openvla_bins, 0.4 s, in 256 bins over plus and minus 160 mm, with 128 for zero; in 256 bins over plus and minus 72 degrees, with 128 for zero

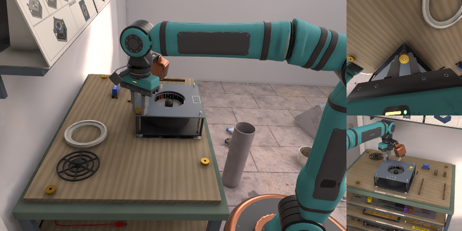R -105 -19 799, -7 83 56, -86 -33 38, 23. Camera 560, 7 -83 -56

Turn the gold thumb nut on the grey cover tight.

128 128 128 124 184 166 42
